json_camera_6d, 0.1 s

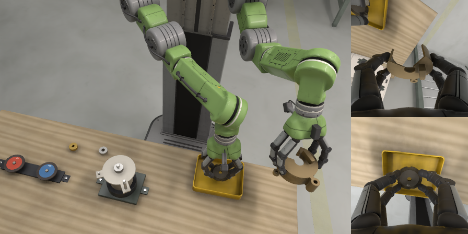R 136 160 903, 3 70 71, -100 -3 7, 35, tips 19 -24 146, 18 27 147, -18 27 146, -18 -28 147. L 312 117 768, 3 87 50, 98 -13 15, 80, tips 18 49 146, 18 -47 147, -18 -47 146, -18 49 147. Base. Camera 859, 3 -62 -78
{"right": {"position": [0.136, 0.160, 0.903], "rotation": [-0.072, 0.711, -0.699, -0.997, -0.029, 0.073], "gripper": 0.035, "thumb": [0.019, -0.024, 0.146], "index": [0.018, 0.027, 0.147], "middle": [-0.018, 0.027, 0.146], "ring": [-0.018, -0.028, 0.147]}, "left": {"position": [0.312, 0.117, 0.768], "rotation": [-0.197, -0.483, 0.853, 0.980, -0.126, 0.155], "gripper": 0.080, "thumb": [0.018, 0.049, 0.146], "index": [0.018, -0.047, 0.147], "middle": [-0.018, -0.047, 0.146], "ring": [-0.018, 0.049, 0.147]}, "base": [0.000, 0.000, 0.000]}

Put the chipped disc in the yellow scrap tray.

{"right": {"position": [0.135, 0.173, 0.919], "rotation": [-0.072, 0.709, -0.702, -0.997, -0.028, 0.074], "gripper": 0.020, "thumb": [0.018, -0.016, 0.144], "index": [0.018, 0.012, 0.143], "middle": [-0.018, 0.013, 0.142], "ring": [-0.018, -0.012, 0.143]}, "left": {"position": [0.312, 0.117, 0.768], "rotation": [-0.197, -0.482, 0.854, 0.980, -0.126, 0.154], "gripper": 0.065, "thumb": [0.018, 0.018, 0.141], "index": [0.023, 0.004, 0.133], "middle": [-0.013, 0.003, 0.132], "ring": [-0.014, -0.004, 0.132]}, "base": [0.000, 0.000, 0.000]}
